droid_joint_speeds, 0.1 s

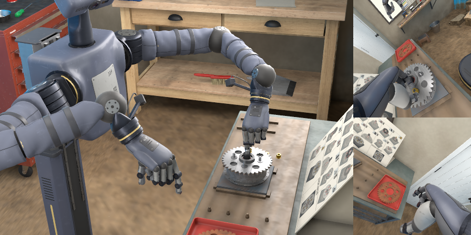R joints 115 81 -97 127 77 -76 48, 459 -323 1102, 0 0 -100, 100 0 0, 56, tips 15 -1 125, 15 95 126, 6 44 74, -10 40 65, -22 39 59. L joints 86 43 -90 90 113 -59 -45, 542 119 972, -1 1 -100, -9 100 1, 6, tips 16 -32 123, 16 -61 124, 7 -45 63, -11 -42 56, -22 -42 51. Torso joints 701. Base. Camera 939 -1207 1826, -38 79 -48, 91 42 -4

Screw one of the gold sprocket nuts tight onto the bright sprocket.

[0.05, 0.00, -0.09, 0.02, -0.03, 0.03, 0.03, 0.41, 0.000, 0.000, 0.000, 0.000, 0.000, 0.000, 0.000, 0.000, 0.000, 0.000, 0.000, 0.000, 0.000, 0.000, 0.000, 0.07, 0.11, -0.14, 0.22, -0.25, 0.30, 0.58, 0.92, 0.000, 0.000, 0.000, -0.001, -0.010, 0.000, -0.010, -0.020, 0.033, -0.010, -0.007, 0.033, -0.011, -0.018, 0.012, 0.014, 0.000, 0.000, 0.00]
